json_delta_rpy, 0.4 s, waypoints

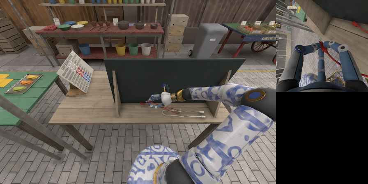R 484 65 197, 15 85 -50, -8 -49 -87, 11, tips 0 -12 145, 15 5 146, -13 4 146. Base. Head 0 46. Camera 21 151 774, 70 0 -72, 0 -100 0

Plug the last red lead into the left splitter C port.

{"arm": {"position": {"x": -2.8, "y": -33.9, "z": 88.3}, "rotation": {"roll": 5.0, "pitch": -1.6, "yaw": -4.8}, "grip": 0.00, "thumb": {"thumb_x": 0.0, "thumb_y": 0.7, "thumb_z": -0.3}, "index": {"index_x": -8.1, "index_y": -1.7, "index_z": -3.2}, "middle": {"middle_x": 7.4, "middle_y": -1.6, "middle_z": -3.5}}, "base": {"forward": 0.1, "left": 0.1, "turn_left": 0.0}, "head": {"pan": -0.1, "tilt": 0.0}}
